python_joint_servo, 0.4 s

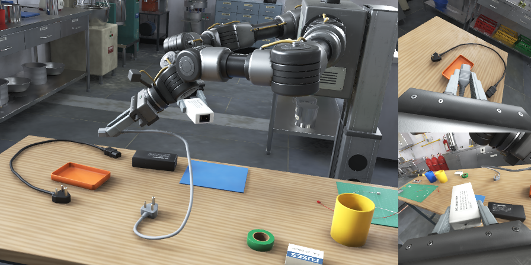R joints 75 -24 -78 44 -52 34 -137, 414 341 150, -49 79 -37, 86 51 -4, 55. L joints 85 82 -91 109 -40 -33 -59, 578 565 141, 75 20 -63, 29 -96 5, 24. Torso joints 728. Camera 197 1571 555, 15 -92 -36, -98 -18 7
right.servo_j([1.313, -0.415, -1.365, 0.768, -0.904, 0.601, -2.395])
right.gripper.move(0.055)
left.servo_j([1.476, 1.424, -1.593, 1.904, -0.698, -0.583, -1.038])
left.gripper.move(0.024)
torso.move(0.728)

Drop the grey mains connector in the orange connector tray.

right.servo_j([1.313, -0.413, -1.360, 0.773, -0.904, 0.600, -2.393])
right.gripper.move(0.045)
left.servo_j([1.556, 1.194, -1.655, 1.675, -0.928, -0.726, -0.704])
left.gripper.move(0.000)
torso.move(0.727)
